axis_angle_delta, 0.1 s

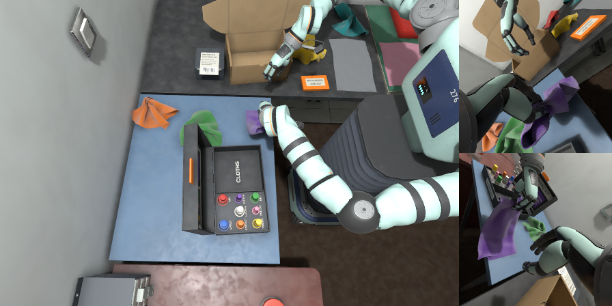R 469 -214 162, 7 5 -100, 82 57 8, 26, tips 13 20 104, 17 59 105, 3 58 105. L 511 -56 127, 1 -4 -100, -17 98 -4, 0, tips 12 -23 103, 17 -35 103, 3 -35 103. Base. Camera 647 379 870, -2 -39 -92, -100 1 2

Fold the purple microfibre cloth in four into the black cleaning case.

right position: 0.0 0.0 0.0; gripper: 2.6; thumb: 0.0 0.0 0.0; index: 0.0 0.0 0.0; middle: 0.0 0.0 0.0
left position: 0.5 0.0 1.7; rotation: 0.09 0.07 0.99 0.5; thumb: 0.3 -2.0 -0.7; index: -0.2 1.1 -0.7; middle: 0.1 0.4 -0.3
base: 0.0 0.0 0.0
